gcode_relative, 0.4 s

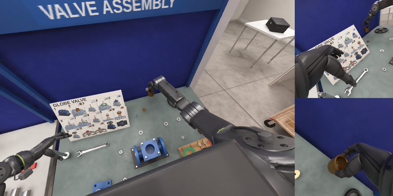R 660 -228 143, -1 1 -100, 100 1 -1, 46, tips 13 9 105, 20 68 105, 5 68 105, -9 36 47, -18 35 43. L 367 302 260, -1 -40 -92, -93 33 -14, 81, tips 13 10 103, 18 -89 104, 3 -90 105, -11 -90 102, -24 -88 86. Base. Head -18 53. Camera 135 -23 801, 57 -19 -80, -31 -95 0

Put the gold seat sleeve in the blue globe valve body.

T1 G91 G1 X-7.6 Y0.3 Z5.3 A0.0 B-0.2 C0.0 S31.4
T2 G91 G1 X-7.9 Y0.2 Z2.1 A0.3 B-0.4 C0.0 S80.6
M100 (base) -56.9 -1.5 0.5
